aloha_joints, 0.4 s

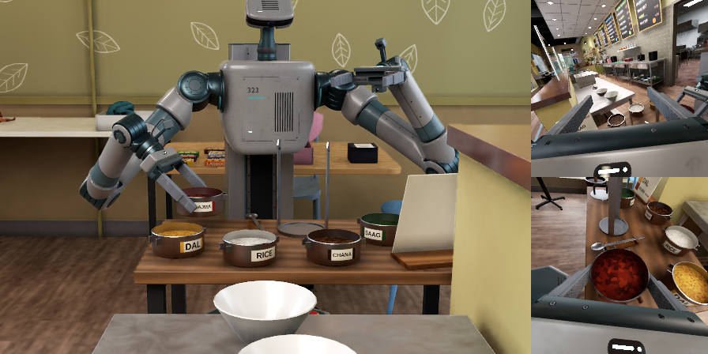R joints 25 43 -3 118 -96 90 -27, 564 -258 71, 31 67 -67, 91 -42 0, 117. L joints 47 37 -9 144 -125 74 26, 568 151 369, 77 -63 -7, -63 -77 -4, 128. Torso joints 600. Base. Camera 2217 -369 464, -97 16 -20, 17 99 0
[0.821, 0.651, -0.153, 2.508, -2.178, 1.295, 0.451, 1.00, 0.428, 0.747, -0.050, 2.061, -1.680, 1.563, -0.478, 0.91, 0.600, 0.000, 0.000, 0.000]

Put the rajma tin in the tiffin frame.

[0.816, 0.652, -0.151, 2.510, -2.178, 1.293, 0.449, 1.00, 0.719, 0.698, -0.155, 2.185, -1.754, 1.664, -0.053, 0.82, 0.601, 0.000, 0.000, 0.000]
